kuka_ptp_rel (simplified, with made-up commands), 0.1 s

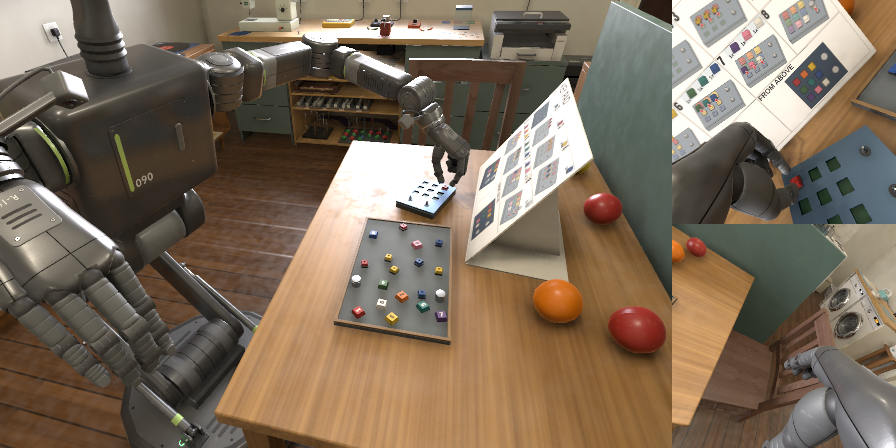R joints 104 73 -56 127 -96 98 -128, 410 -293 289, 0 0 -100, 100 0 0, 96, tips 15 -12 123, 21 106 124, 4 106 125, -13 107 122, -28 104 102. L joints 81 85 -83 96 80 -43 12, 502 488 47, 1 0 -100, -100 5 -1, 4, tips 15 -33 124, 15 -61 125, 6 -44 74, -10 -40 66, -21 -39 59. Torso joints 190. Camera 704 -387 560, -42 68 -60, 87 50 -4

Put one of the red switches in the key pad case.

L: PTP_REL {A1 -0.46, A2 -0.13, A3 -0.24, A4 -0.36, A5 -0.01, A6 0.72, A7 -0.16}
L: GRIP(0.0)
L: SET_thumb({thumb_x 0.1, thumb_y -1.2, thumb_z 0.0})
L: SET_index({index_x 1.0, index_y 1.9, index_z 0.0})
